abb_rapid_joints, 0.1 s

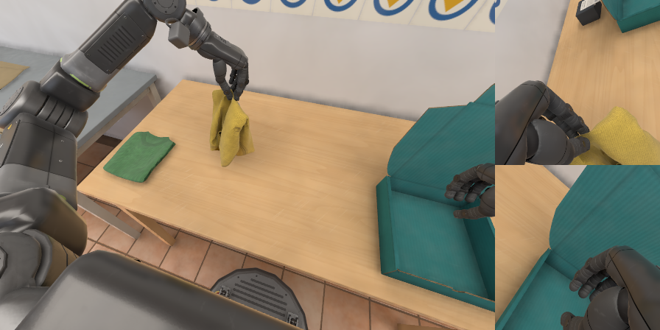R joints 114 86 -104 136 -113 71 -126, 377 -316 203, 0 0 -100, 100 0 0, 26, tips 15 26 124, 21 68 125, 4 67 126, -13 67 122, -28 70 109. L joints 83 52 -55 99 97 -81 -13, 484 198 279, 0 0 -100, -51 86 0, 0, tips 14 -39 125, 20 -53 126, 4 -52 126, -13 -47 122, -28 -49 109. Torso joints 284. Base. Head 18 51. Camera 86 24 565, 56 20 -80, 32 -95 -2
T_ROB_R: MoveAbsJ [114.2,86.2,-103.6,136.2,-112.5,71.3,-126.3], vmax, fine, tool0;
T_ROB_R: g_MoveTo 26.3;
T_ROB_R: Set_thumb [15.0,26.0,124.1];
T_ROB_R: Set_index [20.9,67.7,125.1];
T_ROB_R: Set_middle [3.9,67.0,125.6];
T_ROB_R: Set_ring [-12.8,67.4,121.7];
T_ROB_R: Set_little [-27.8,69.8,109.3];
T_ROB_L: MoveAbsJ [82.7,51.9,-55.3,98.9,96.6,-81.3,-13.2], vmax, fine, tool0;
T_ROB_L: g_MoveTo 0.0;
T_ROB_L: Set_thumb [14.1,-38.9,124.9];
T_ROB_L: Set_index [20.2,-53.3,126.3];
T_ROB_L: Set_middle [4.3,-51.7,126.0];
T_ROB_L: Set_ring [-12.8,-47.5,121.9];
T_ROB_L: Set_little [-27.9,-49.3,109.4];
Set_torso [283.7];
Set_base [0.0,0.0,0.0];
Set_head [18.5,50.9];

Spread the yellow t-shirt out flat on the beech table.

T_ROB_R: g_MoveTo 26.5;
T_ROB_R: Set_thumb [15.0,25.9,124.1];
T_ROB_R: Set_index [21.0,68.0,125.5];
T_ROB_R: Set_middle [3.9,67.5,125.7];
T_ROB_R: Set_ring [-12.8,67.5,121.7];
T_ROB_R: Set_little [-27.8,69.2,109.4];
T_ROB_L: MoveAbsJ [84.3,50.1,-56.5,101.7,92.0,-80.5,-2.8], vmax, fine, tool0;
T_ROB_L: Set_thumb [18.7,-72.7,108.3];
T_ROB_L: Set_index [19.4,-33.3,117.4];
T_ROB_L: Set_middle [4.9,-41.2,120.1];
T_ROB_L: Set_ring [-12.8,-47.2,121.7];
Set_base [-0.1,0.2,0.0];
